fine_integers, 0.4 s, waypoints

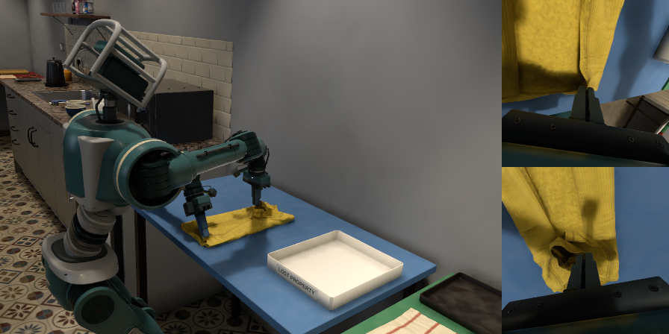R 579 1 865, 6 1 -100, 0 100 1, 3. L 304 -73 835, 0 -52 -85, 0 -85 52, 3. Base. Camera -413 -1198 1507, 59 74 -31, 79 -61 5
57881,122,86518,-44,30771,219,289,30427,-7307,83495,25902,-3,-56,268,0,0,0

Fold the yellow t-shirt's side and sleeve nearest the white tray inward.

57870,1368,83982,-69,30653,192,524,30342,-6841,82573,24892,-7,-77,569,4,1,0
